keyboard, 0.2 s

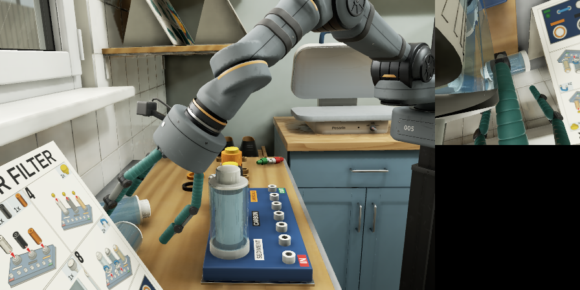R -149 254 547, -62 79 6, 28 29 -91, 115. Base. Camera 1207, -1 24 97, 100 3 0

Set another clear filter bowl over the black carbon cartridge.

> a6 f9 i1 q1
